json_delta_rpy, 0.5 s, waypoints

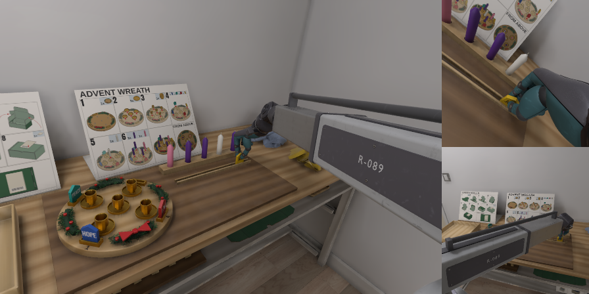R 782 -288 55, 1 -1 -100, 100 8 1, 4, tips 15 38 122, 23 57 122, 7 57 123, -8 31 76, -18 31 69. Base. Camera 126 280 493, 73 -53 -43, -54 -84 10

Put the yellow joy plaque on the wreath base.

{"arm": {"position": {"x": -0.4, "y": 4.4, "z": 18.7}, "rotation": {"roll": 0.0, "pitch": -0.1, "yaw": -0.7}, "grip": 0.00, "thumb": {"thumb_x": 0.9, "thumb_y": 9.8, "thumb_z": -3.7}, "index": {"index_x": -1.0, "index_y": -6.1, "index_z": -2.0}, "middle": {"middle_x": -1.2, "middle_y": -6.5, "middle_z": -3.1}, "ring": {"ring_x": 0.2, "ring_y": -1.9, "ring_z": -7.0}, "little": {"little_x": 2.0, "little_y": -1.6, "little_z": -8.0}}, "base": {"forward": -0.1, "left": -0.1, "turn_left": 0.0}}
